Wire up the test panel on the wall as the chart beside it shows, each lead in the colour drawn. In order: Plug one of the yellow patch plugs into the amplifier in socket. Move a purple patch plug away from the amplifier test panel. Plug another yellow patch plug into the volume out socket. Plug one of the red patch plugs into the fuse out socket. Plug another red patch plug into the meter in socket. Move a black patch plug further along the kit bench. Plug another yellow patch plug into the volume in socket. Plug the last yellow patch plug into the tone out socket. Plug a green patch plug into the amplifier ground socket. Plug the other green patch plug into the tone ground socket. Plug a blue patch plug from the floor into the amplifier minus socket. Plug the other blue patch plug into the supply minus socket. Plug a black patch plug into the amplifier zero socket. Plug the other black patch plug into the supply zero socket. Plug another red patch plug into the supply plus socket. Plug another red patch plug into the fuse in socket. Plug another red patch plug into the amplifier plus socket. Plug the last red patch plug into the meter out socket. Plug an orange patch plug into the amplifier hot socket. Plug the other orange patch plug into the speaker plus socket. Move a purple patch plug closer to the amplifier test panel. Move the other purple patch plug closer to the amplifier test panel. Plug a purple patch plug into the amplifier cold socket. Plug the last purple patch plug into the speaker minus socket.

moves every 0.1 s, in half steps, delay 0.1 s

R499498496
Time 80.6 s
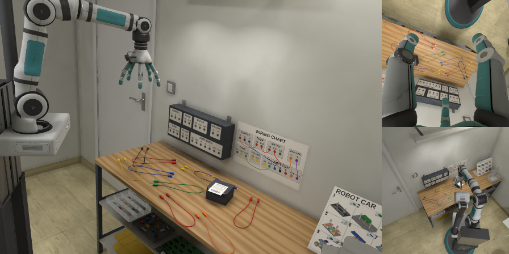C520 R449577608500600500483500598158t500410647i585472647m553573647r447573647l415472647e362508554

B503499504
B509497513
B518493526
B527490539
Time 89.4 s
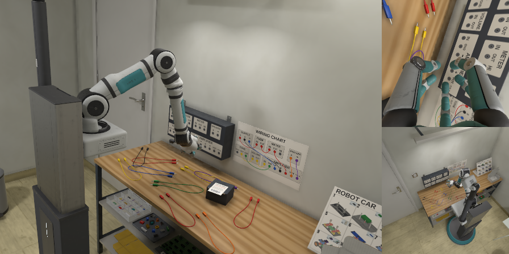C520 R521682663520554582588453510043t500470646i528491647m517524646r483524646l472491647e476552596

R498536511513486546500
R498538511507484547500
R499540513499480543500
R499540513492478541500
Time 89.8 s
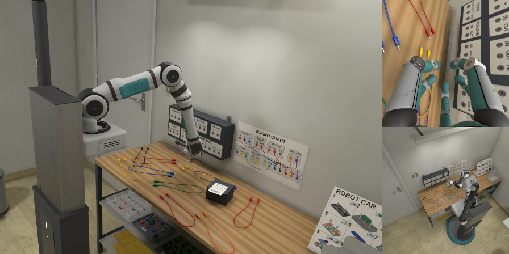C520 R520691666491552585597485520043t500470646i528491647m517524646r483524646l472491647e484567595

R496540512484478538500
R496542512477478534500
R497540510474482527500
R500538506473486519500
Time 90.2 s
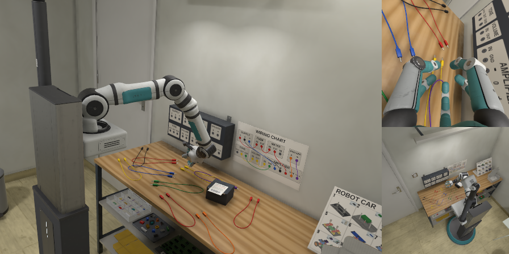C520 R519701669463559572592514535043t500470646i528491647m517524646r483524646l472491647e487582598

R501532502478490510500
R500524500487494505500
R500512500494498502500
hold
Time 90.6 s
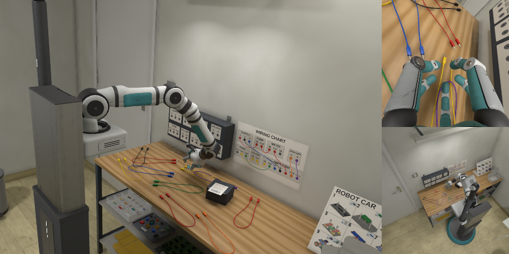C520 R519707669456564563589524538043t500470646i528491647m517524646r483524646l472491647e486589600

hold
R491506510
R485516523500498500500
R478526538500496500500
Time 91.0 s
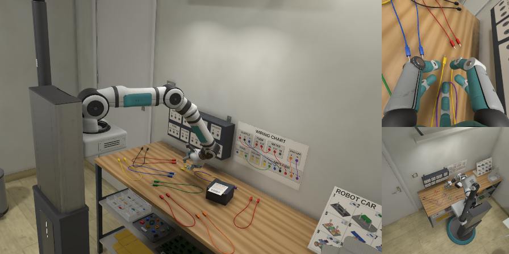C520 R517709672456564562589524539043t500470646i528491647m517524646r483524646l472491647e486591601

R475532548
R472534549500496500500
R471532547502496499500
R476532539502498499500
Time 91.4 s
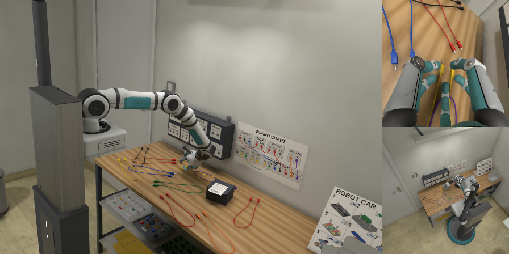C520 R512716683454564561588524542043t500470646i528491647m517524646r483524646l472491647e482601607

R483530528
R489524517
R494520507
R498516501500500500500
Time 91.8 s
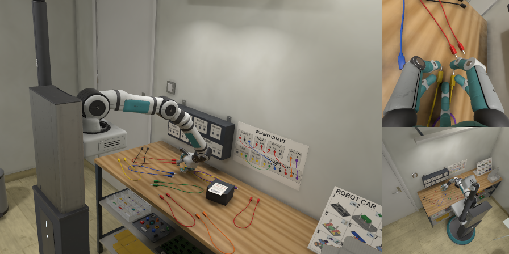C520 R509723687453564561588524542043t500470646i528491647m517524646r483524646l472491647e480608609

R500510500
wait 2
R497502499
Rr497502501l498502500
Rt500493500i507498500m504506500r506491500l510505500
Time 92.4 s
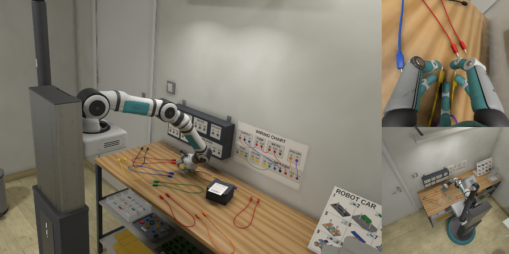C520 R509724687454564561588524542042t500470646i528491647m517524646r485523646l474490646e480610609

Rl510505501
Rr505492500l508504501
Ri503499500r503495500l505503500
Rr501495500l504504499
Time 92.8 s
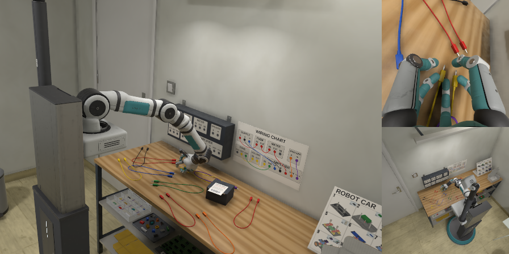C520 R509724688453564561588524542045t500464646i534489647m521529646r490517647l481493648e480610609

Rr501494500l505504499
Rl505505499
Rr501494499l506505499
Rl505505499
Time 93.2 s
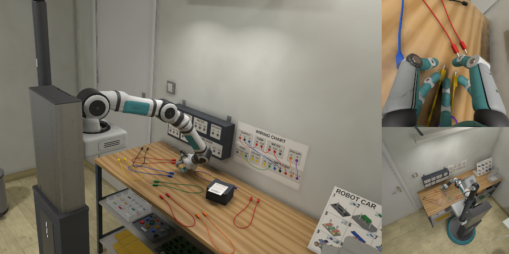C520 R509724688453564561588524542045t500463646i535489647m521530646r491516649l483493649e480610609

Rr500494499
hold
hold
Rr510482489l517508489
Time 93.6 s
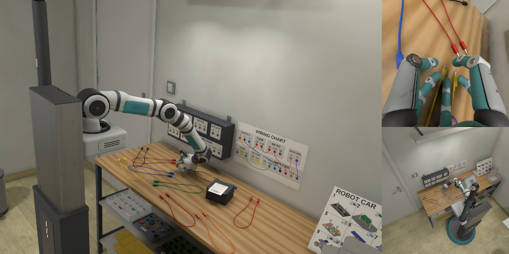C520 R509724688453564561588524542045t500463646i535489647m521530646r492516649l484492650e480610609

Rr511480487l518508489
Rr508482489l515509491
Rr499487494l506512495
hold
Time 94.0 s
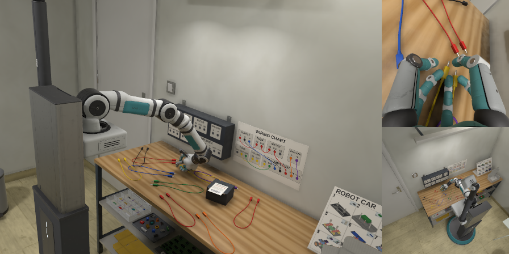C520 R509724688453564561588524542040t500464646i535489647m521530646r502510644l494489645e480610609

Rl505513495
hold
hold
hold
R499482498
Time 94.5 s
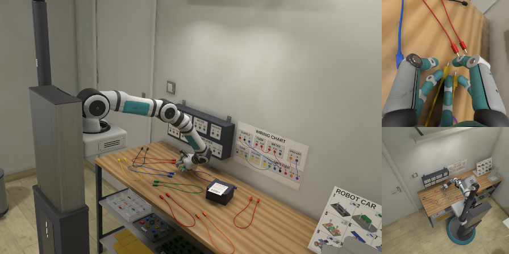C520 R509724688453564561588524542040t500464646i535489647m521530646r501511644l493489646e480610609

R499464498
R499448498
R499436498
R499430498
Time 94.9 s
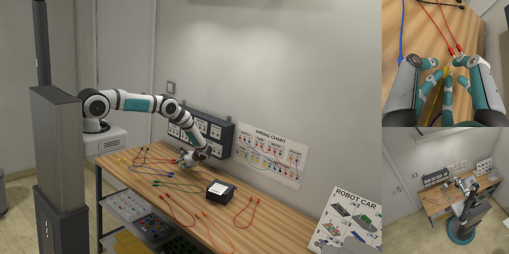C520 R509716688454564561588524542040t500464646i535489647m521530646r501511644l493489646e481599610

R497436497
R497452497
R499468498
R499484498
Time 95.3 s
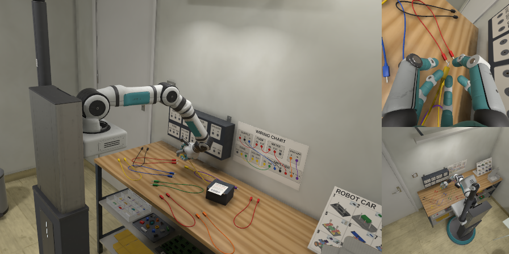C520 R509704687454564561588524542040t500464646i535489647m521530646r501511644l493489646e480588610

hold
R499498498
hold
R499494498
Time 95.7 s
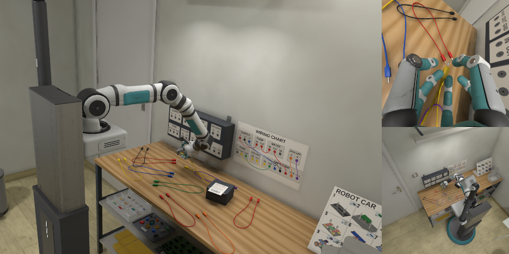C520 R509703687453564561588524542040t500464646i535489647m521530646r501511644l493489646e480588610

R500480496502502499500
R504462494503506501500
R507438489503512503500
R508418482506518504500
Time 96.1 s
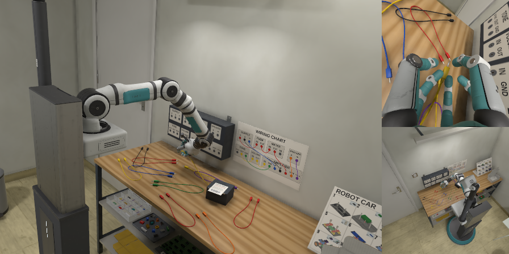C520 R510695687456563564589524538040t500464646i535489647m521530646r501511644l493489646e480580608

R509406478508522503500
R510400477508526505500
R512396474510528505500
R512398474510528505500
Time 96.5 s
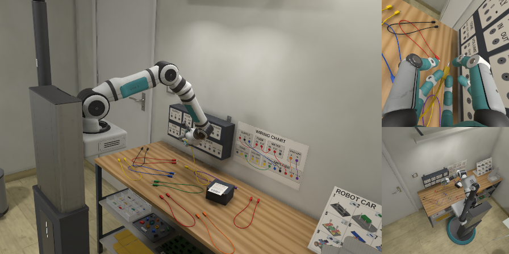C520 R513673682468557576595525521040t500464646i535489647m521530646r501511644l493489646e477558601

R512398474510528505500
R512398476510528503500
R510398477510528503500
R512398474510528503500
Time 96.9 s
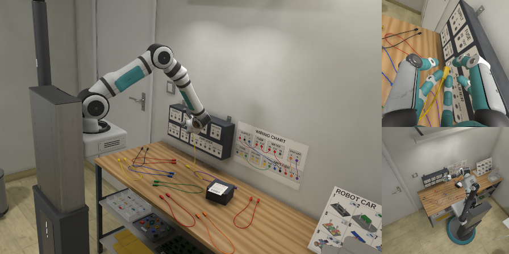C520 R516650677485550585596527501040t500464646i535489647m521530646r501511644l493489646e468540593

R512398474511528500500
R510396477511528500500
R510398477511528500500
R512398476511528500500
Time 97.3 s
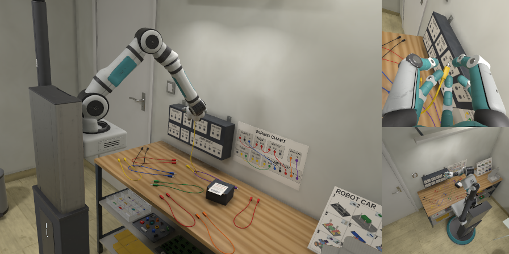C520 R519628672504543590594528482040t500464646i535489647m521530646r501511644l493489646e456525585

R512398476510528498500
R510398477512528498500
R510398477512528498500
R512398476509528496500
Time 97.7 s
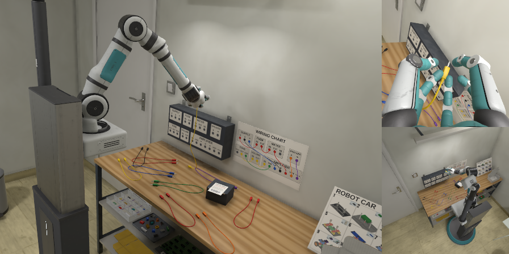C520 R523605667525535590589529464040t500464646i535489647m521530646r501511644l493489646e440514577

R510398477509528496500
R510398477509528496500
R512398476509528495500
R510398477509528495500
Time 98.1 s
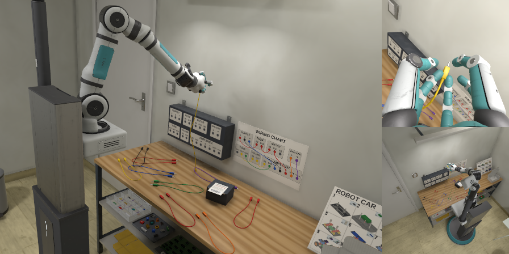C520 R526582662545528585580529448040t500464646i535489647m521530646r501511644l493489646e423508569

R510396477511530494500
R512398476510530492500
R510408477508526493500
R507420480507522495500
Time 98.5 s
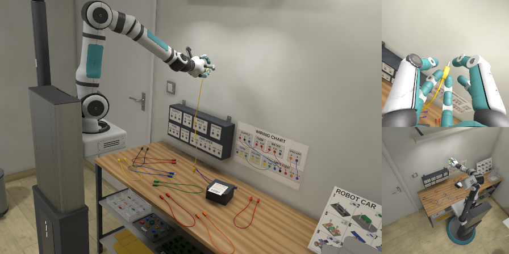C520 R529560657563520575569530434040t500464646i535489647m521530646r501511644l493489646e410507562

R505440485505516496500
R503462490503510497500
R502482493
R500494496500502500500
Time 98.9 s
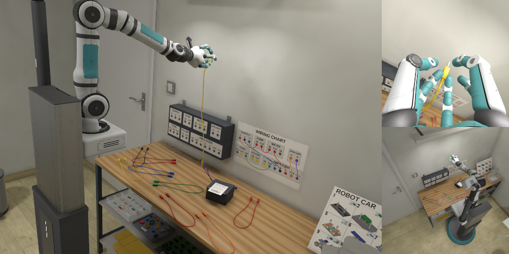C520 R530551655570517570563530429040t500464646i535489647m521530646r501511644l493489646e406506560

R501498497
hold
hold
hold
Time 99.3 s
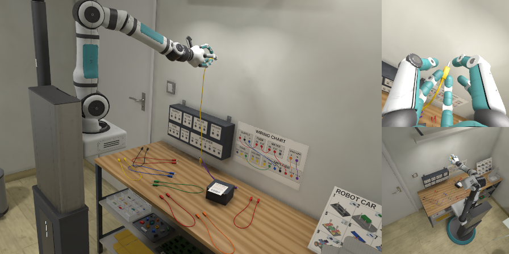C520 R530551655570517569563530429040t500464646i535489647m521530646r501511644l493489646e406506560

R500498496
hold
R500498496
hold
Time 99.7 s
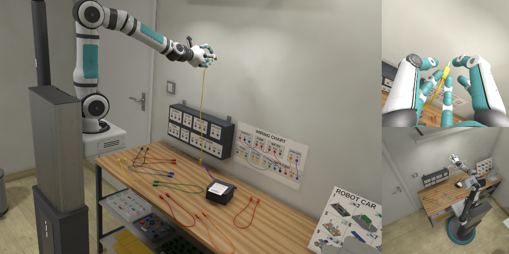C520 R531551655570517569563530429040t500464646i535489647m521530646r501511644l493489646e406506560

hold
hold
hold
hold
